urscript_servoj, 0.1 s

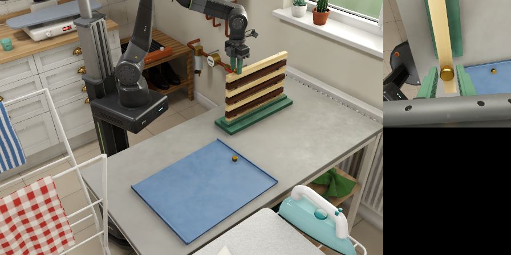R joints -31 28 80 0 73 142, 510 191 294, 0 0 -100, 93 -37 0, 30. Torso joints 509. Base. Camera 1261 -1156 1146, -48 64 -60, 82 57 -4
servoj([-0.5347, 0.4815, 1.3928, 0.0001, 1.2688, 2.4798])
rq_move(185)
set_torso([0.509])
set_base([0.000, 0.000, 0.0000])

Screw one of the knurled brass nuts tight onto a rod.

servoj([-0.5340, 0.4785, 1.3965, -0.0012, 1.2646, 1.9988])
set_base([0.000, 0.000, 0.0001])
